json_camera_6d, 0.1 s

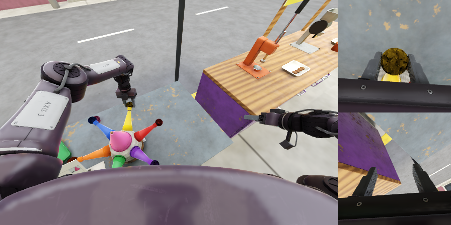R 404 29 544, -26 -4 97, -95 -16 -26, 62. L -261 -49 753, -1 72 69, 100 4 -2, 44. Base. Head 0 57. Camera 1561, 0 -54 -84
{"right": {"position": [0.404, 0.029, 0.544], "rotation": [-0.165, 0.986, -0.008, -0.952, -0.162, -0.259], "gripper": 0.062}, "left": {"position": [-0.261, -0.049, 0.753], "rotation": [0.043, -0.691, 0.721, 0.999, 0.038, -0.023], "gripper": 0.044}, "base": [0.000, 0.000, 0.000], "head": [-0.002, 1.001]}

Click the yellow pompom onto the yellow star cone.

{"right": {"position": [0.404, 0.029, 0.544], "rotation": [-0.165, 0.986, -0.008, -0.952, -0.162, -0.259], "gripper": 0.062}, "left": {"position": [-0.262, -0.038, 0.751], "rotation": [0.043, -0.691, 0.721, 0.999, 0.037, -0.025], "gripper": 0.037}, "base": [0.000, 0.000, 0.000], "head": [-0.001, 1.001]}
